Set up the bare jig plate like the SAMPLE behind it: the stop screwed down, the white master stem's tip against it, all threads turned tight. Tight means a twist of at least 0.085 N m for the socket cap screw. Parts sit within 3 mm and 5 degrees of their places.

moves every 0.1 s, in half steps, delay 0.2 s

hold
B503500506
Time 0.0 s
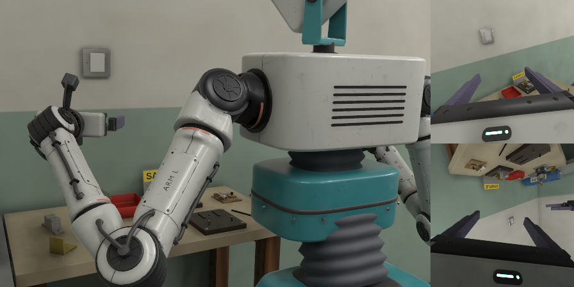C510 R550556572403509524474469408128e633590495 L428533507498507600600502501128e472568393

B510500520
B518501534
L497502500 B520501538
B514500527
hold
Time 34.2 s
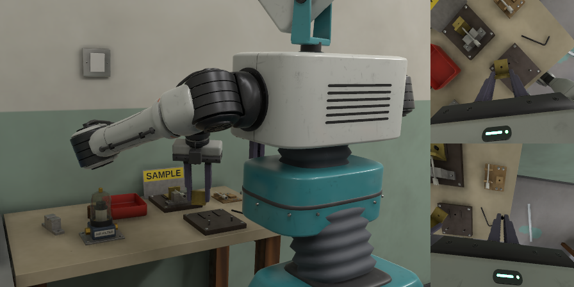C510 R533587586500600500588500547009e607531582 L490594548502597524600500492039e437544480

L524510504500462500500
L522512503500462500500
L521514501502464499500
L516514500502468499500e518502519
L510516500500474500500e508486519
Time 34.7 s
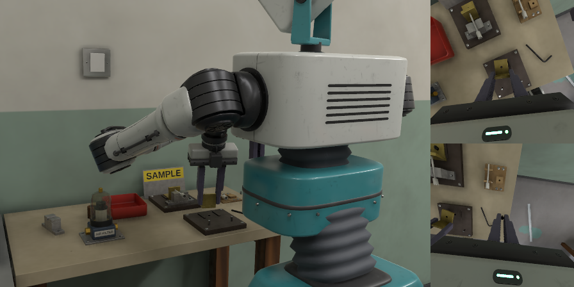C510 R533587586500600500588500547009e607531582 L497597549493597523596500527039e445549488

L506512501500482500500
L503510500500490500500
L500508500500496500500
L500504500
hold
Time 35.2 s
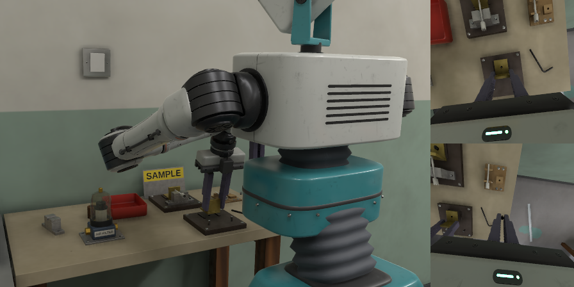C510 R533587586500600500588500547009e607531582 L500601549488597521588500547039e448549491

hold
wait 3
L500502500
L498506501
L498510501500498500500
L500510500
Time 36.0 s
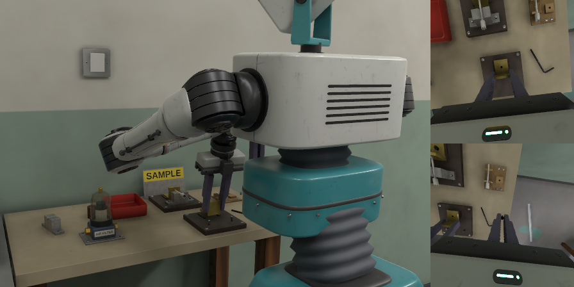C510 R533587586500600500588500547009e607531582 L500602549488597521588500548039e448549491

L501508502
L500508500
hold
hold
L501504502
L503500500
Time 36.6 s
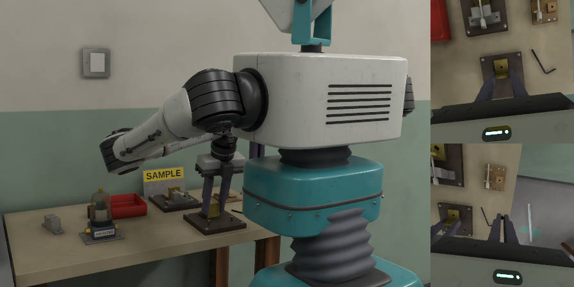C510 R533587586500600500588500547009e607531582 L499603550488597521587501549039e448550491

hold
L500502500
L500504500
L500504500
hold
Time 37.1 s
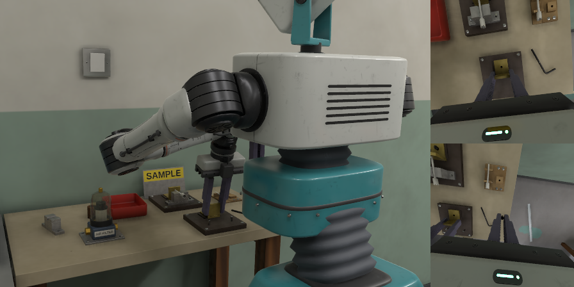C510 R533587586500600500588500547009e607531582 L500604550488597521587500548039e448550491

L500500500
hold
hold
L500502500500500500516
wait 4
L500500500
L500492500
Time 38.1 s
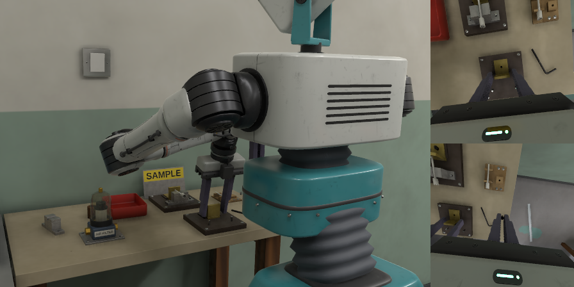C510 R533587586500600500588500547009e607531582 L500605550488597521588500548055e448550491

L500482500
L497468500500498500500
L494454499503494500500e493472511
R499500498 L482446496503486500517e483452511
R493500495 L464446493501476502500e472440504
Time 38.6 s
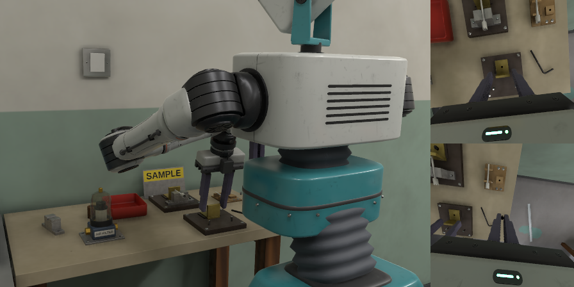C510 R533587586500600500588500547008e607531582 L499599550488597521587500549055e448549491

R483502485 L447448491500470500500e461426493
R474504477 L430450489500466500500e458420482
R465504469 L420454486501466502500e455424469
R455504459 L418458483501464502500e460438463
R447506453 L418462483501464502500
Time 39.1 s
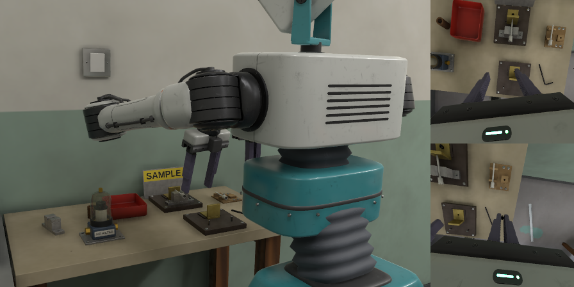C510 R529587583500600500588500547008e604531582 L485585547482596519571500570072e439531490

R444508452 L415466486500464503500
R444510452 L414470484500464503500e475460461
R445510449 L412472483501464504500e475456459
R445512449500498500500 L411474484501464504500
R443516451 L412478483500466503500
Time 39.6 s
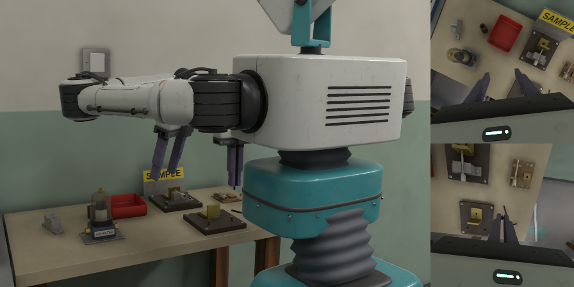C510 R514590569501600500588499547008e589534580 L462575543474596513543500590072e430519479

R448520454 L412482483500464503500
R455522459 L410484482501464504500
R464524467 L410490482501464504500
R474524477 L410494482500464503500
R484522487 L410498482500464503500
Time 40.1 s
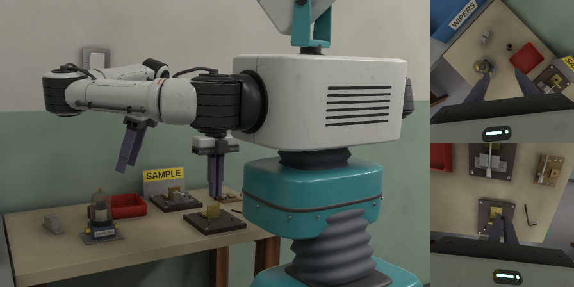C510 R500595557501600500588499547008e573536575 L437570538469595503510500600072e426515469

R492522493 L411504481501466504500
R498518497 L414514481501466504500
R500512500 L414522481498464504500
R501508502 L418532483498464504500
R500506500 L425544485500466503500
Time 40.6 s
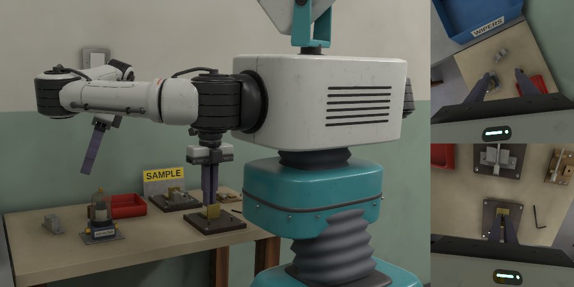C510 R497600554501600500588499547008e569539573 L412571533468594492475500597072e424516464

L436556487500466503500
R500500500500498500500 L449566490498466504500
L464572493499468506500
L479570493501470504500e509520521
L489558496500476503500e511516520
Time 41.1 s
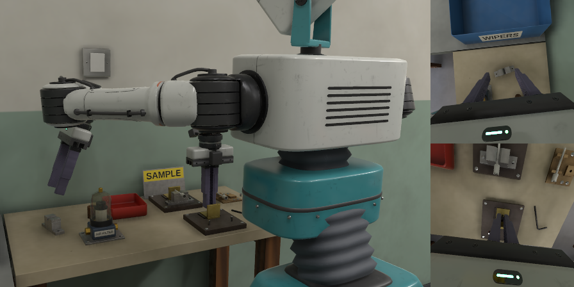C510 R497601554500600500588500548008e569539573 L394586529471593479444501583072e425521468

L496540498500484503500e509520518
L501522502e505514509
L501508502500498500500
hold
hold
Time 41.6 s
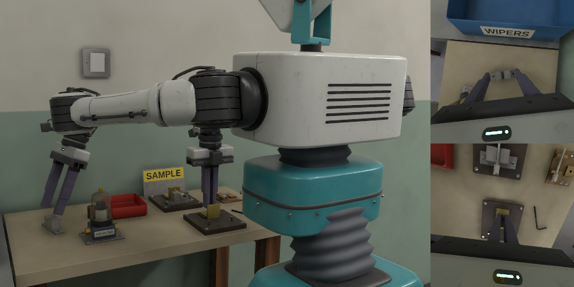C510 R497601554500600500588500548008e569539572 L392598528473593475432500573072e428526472

hold
R500502500
R500504500
R500506497
R500508497500500503500
R500508500
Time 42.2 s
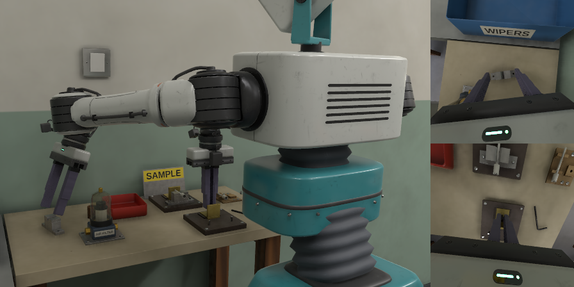C510 R497602554501600500588500548008e569539572 L392598528473593474431500573072e428526473

R500508500
R500508500
R500508500
R500506500
R500504500
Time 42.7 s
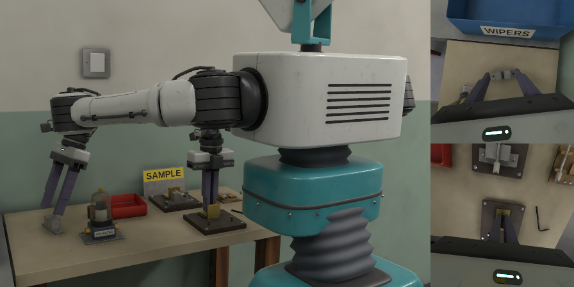C510 R497604554499600500588501548008e570540572 L392598528473593474432500573072e428526473

R500502500
hold
L500500500
hold
R500502500500504500500
R500502500500522500500e499512496
R500502500500544500500
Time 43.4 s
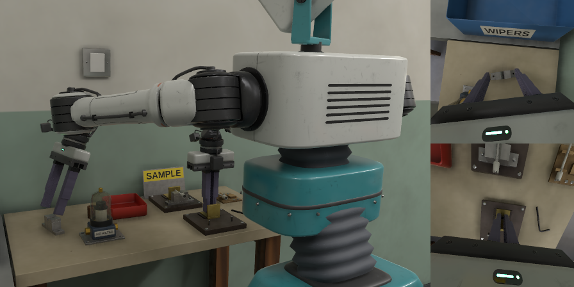C510 R497605554499600500588501548008e570540572 L392598528473593474432500573072e428526473

R500502500500570500500
R500502500499592498500
R500502500499602498500
R500502500500602500500
R500502500500602500500e500526487
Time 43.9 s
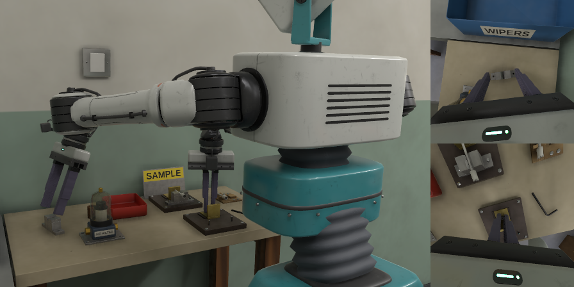C510 R497605554499600500600501498008e570544571 L392598528473593474432500573072e428526473

R502502499500602500500
R502502499500602500500
R502502499499602498500e499512493
R502502499499602498500e500506497
R502502499499600498500e501500502
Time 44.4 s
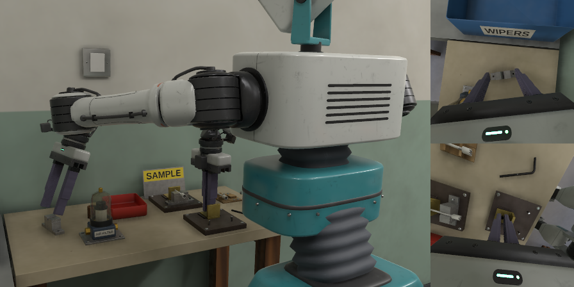C510 R497605554499600500555501416008e570549568 L392598528473593474431500573072e428526473

R502502499499600498500e501498502
R502502499500602500500
R503502498500602500500e502502499
R503502498499602498500
R502502496497602500500e500496503
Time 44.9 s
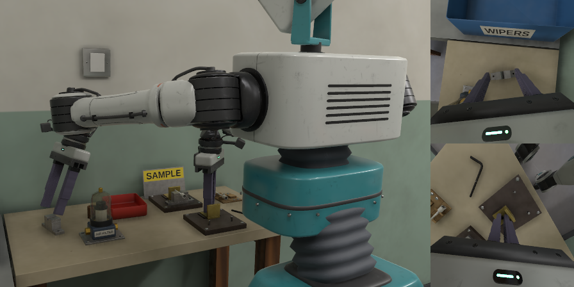C510 R497605554499600500461500408008e570550567 L392598528473593474432500573072e428526473

R502502496499602498500
R502502496499600498500e500500500
R502502496500600500500e501498502
R500502497498602501500
R500502497497602500500e500500500
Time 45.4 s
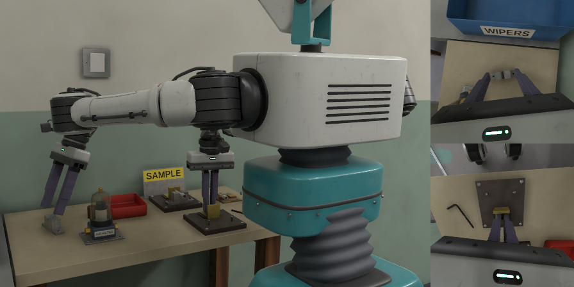C510 R497605554500600500402500480008e570550568 L392598528473593474432500573072e428526473

R500502497497602500500
R500502497499598498510
R500502497499580498504
R500502497500556500500
R499502498500530500500
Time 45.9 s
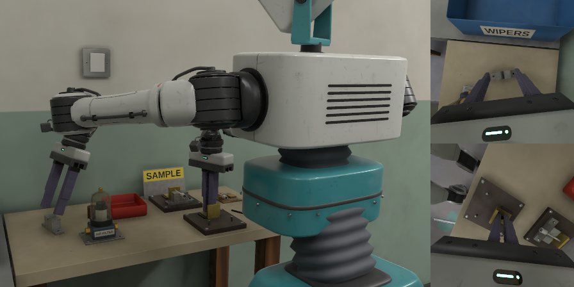C510 R497605554500600500428500569008e570552567 L392598528473593474432500573072e428526473

hold
R500500500
hold
hold
hold
R500500500500478500500
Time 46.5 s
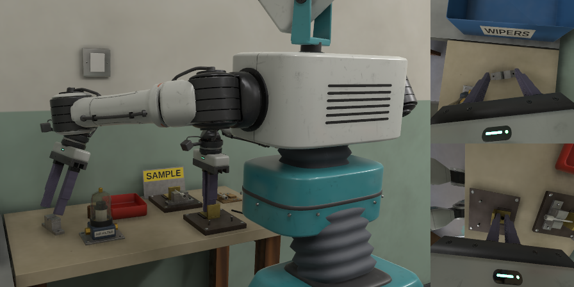C510 R497605554500600500449500586012e570554565 L392598528473593474432500573072e428526473

R500500500500452500500
R500500500500424500500
R498500501500404500500
R500498500500396500500
R500498500498394501500
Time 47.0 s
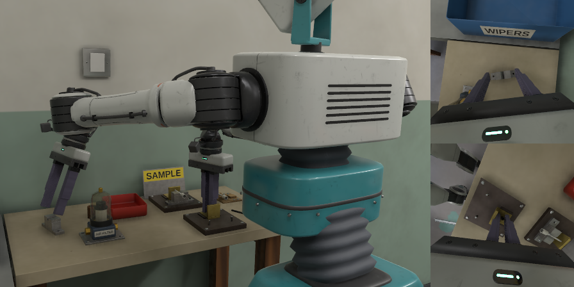C510 R497605554500600500417500556012e570551567 L392598528473593474432500573072e428526473

R500500500498394501500
R500500500500394500500
R500500500501394502500
R500500500500394500500
R500498500500394500500
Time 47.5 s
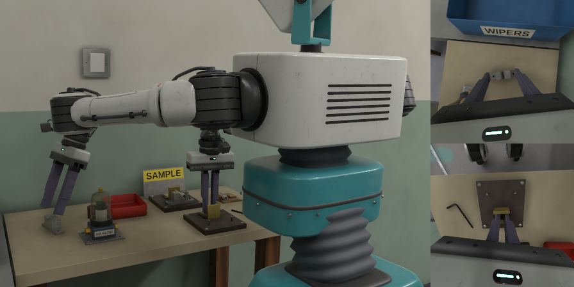C510 R497605554500600500409500459012e570544570 L392598528473593474432500573072e428526473

R500498500498394501500
R500500500498394501500
R500500500500394500500
R500500500500394500500
R500500500500394500500
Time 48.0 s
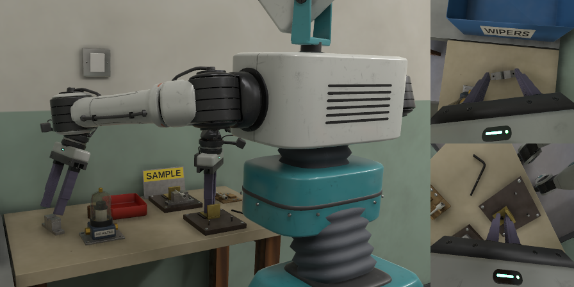C510 R497605554500600500487500401012e570539573 L392598528473593474432500573072e428526473

R498498501500394500500
R500500500500392500500
R500500500498394501500
R500500500500394500500
R500498500501394502500
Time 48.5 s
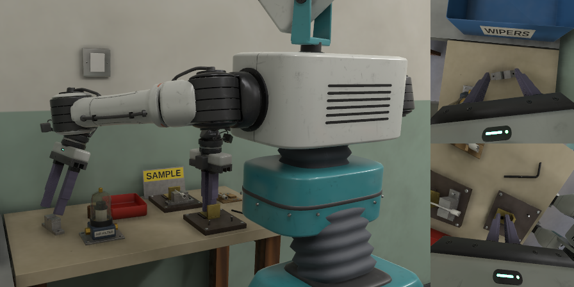C510 R497605554500600500578500437012e569534574 L392598528473593474432500573072e428526473

R500498500500394500500
R501500502500394500500
R500500500500394500500
R500500500500394500500
R500500500500394500500
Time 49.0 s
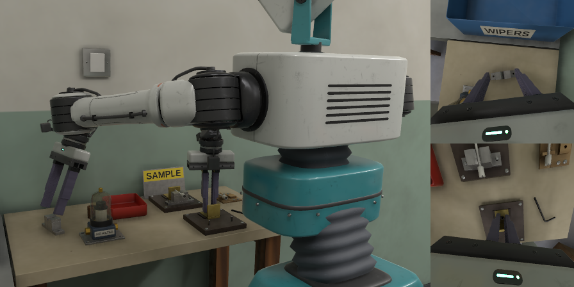C510 R497605554499600500595501532012e569531575 L392598528473593474432500573072e428526473

R500500500500394500500
R500500500500396500488
R500500500500416500500
R500500500500440500500
R500500500500468500500
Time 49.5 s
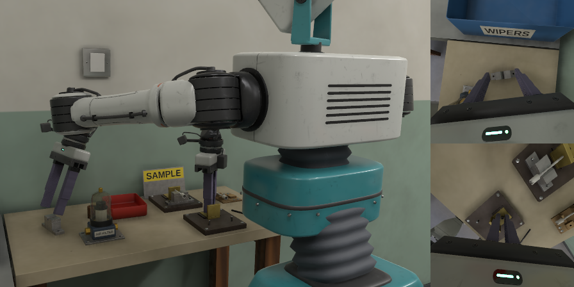C510 R497605554500600500525501597012e569528575 L392598528473593474432500573072e428526473

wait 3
R500500500500500500500
hold
hold
R500500500500522500500
R500500500500548500500
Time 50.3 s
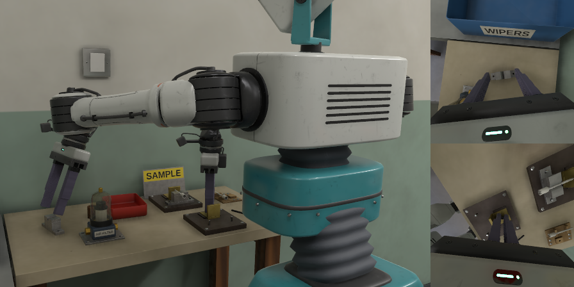C510 R497605554500600500505500600009e569527575 L392598528473593474432500573072e428526473

R500500500500574500500e502514499
R500500500500594500500
R500500500500604500500
R500500500500606500500
R500500500500606500500
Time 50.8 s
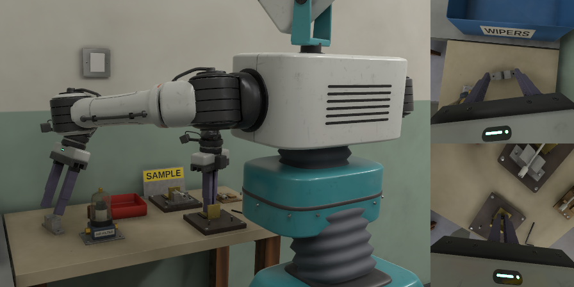C510 R497605554500600500563500578008e569529575 L392598528473593474432500573072e428526473

R500500500498606501500
R500500500498606501500
R500500500500606500500
R500500500499604498500
R500500500500604500500
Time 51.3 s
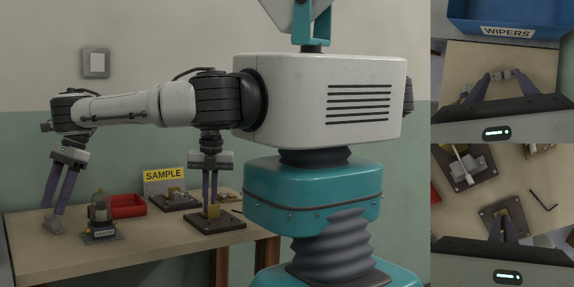C510 R497605554499600500599501487008e570532575 L392598528473593474432500573072e428526473

R500500500500606500500
R500500500500606500500
R502500499500606500500
R502500499500606500500e503522495
R502500499500606500500
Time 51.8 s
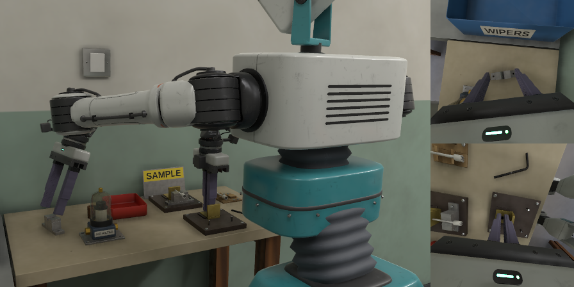C510 R497605554500600500542500409008e570535574 L392598528473593474431500573072e428526473

R502500499499604498500
R502500499499604498500
R502500499500606500500
R502500499500606500500
R502500499500606500500
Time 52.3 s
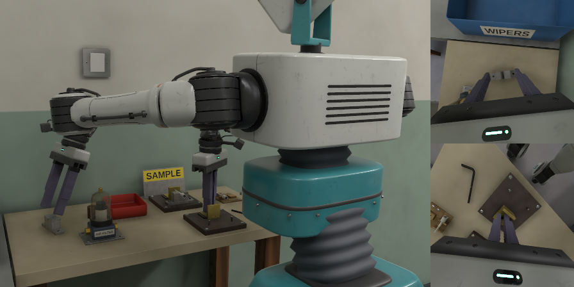C510 R497605554500600500446500416008e570540572 L392598528473593474432500573072e428526473

R502500499499606498500
R502500499497604500500
R500500497500604500500
R500500497500606500500
R500500497499606498500e500528484
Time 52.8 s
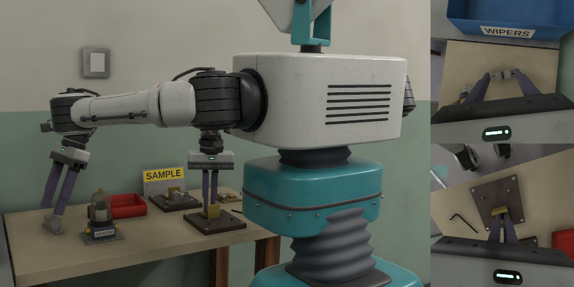C510 R497605554499600500400499501008e570545570 L392598528473593474432500573072e428526473

R500500497499602498510
R500500497500582500504
R500500497498558501500
R500500497497532500500
hold
